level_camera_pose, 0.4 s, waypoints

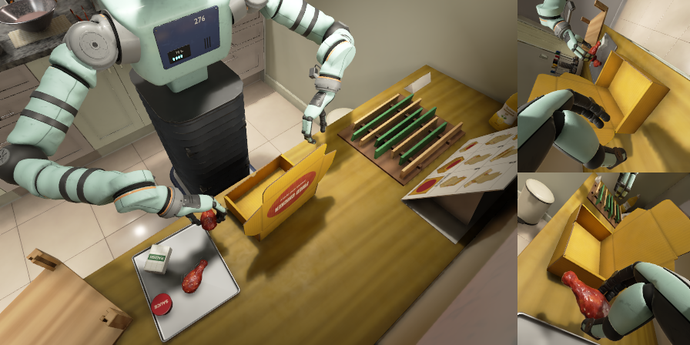R -140 599 283, 8 99 -9, 96 -5 26, 35, tips 13 15 104, 18 63 106, 4 63 105. L 142 551 510, 23 94 -25, 69 3 72, 40, tips 13 -13 104, 18 -65 105, 4 -65 106. Base. Camera 1445, -2 82 57, 100 3 0
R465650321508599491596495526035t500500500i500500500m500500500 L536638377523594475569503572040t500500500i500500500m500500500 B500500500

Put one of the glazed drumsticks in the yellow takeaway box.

R487651337506599489599493490020t501511498i500491498m500497499 L536638377523594475569503572039t499500500
